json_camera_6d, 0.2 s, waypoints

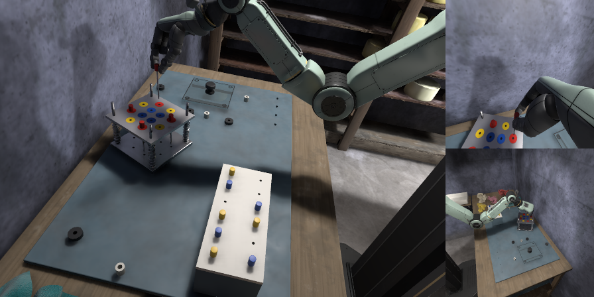R -171 -224 789, -45 84 31, -67 -55 49, 0, tips 17 41 149, 22 68 151, 8 53 80, -14 50 71. Base. Camera 1493, 12 -75 -66
{"arm": {"position": [-0.171, -0.224, 0.789], "rotation": [-0.584, -0.011, -0.811, -0.674, -0.550, 0.493], "gripper": 0.000, "thumb": [0.017, 0.041, 0.149], "index": [0.022, 0.068, 0.151], "middle": [0.008, 0.053, 0.080], "ring": [-0.014, 0.050, 0.071]}, "base": [0.000, 0.000, 0.000]}

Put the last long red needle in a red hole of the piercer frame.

{"arm": {"position": [-0.171, -0.224, 0.789], "rotation": [-0.584, -0.010, -0.812, -0.675, -0.550, 0.492], "gripper": 0.000, "thumb": [0.018, 0.047, 0.148], "index": [0.022, 0.063, 0.149], "middle": [0.008, 0.053, 0.080], "ring": [-0.014, 0.049, 0.072]}, "base": [0.000, 0.000, 0.000]}
